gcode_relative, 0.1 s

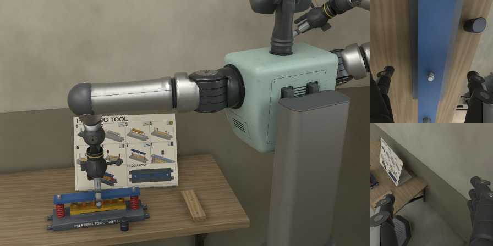R 411 -345 631, 71 33 -62, 52 -85 14, 126, tips 0 -75 145, 23 74 147, 0 74 147, -23 74 147. L 462 456 110, 1 0 -100, -96 26 -1, 126, tips 0 74 146, 23 -102 129, 0 -73 147, -23 -98 133. Base. Camera -1102 933 1106, 81 -43 -41, -47 -88 1

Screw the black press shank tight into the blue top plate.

T2 G91 G1 X-1.4 Y-0.7 Z9.5 A0.1 B-0.2 C-1.5 S118.0
T2 M100 (thumb) 0.0 -3.8 -0.3
T2 M100 (middle) 0.0 3.5 -0.6
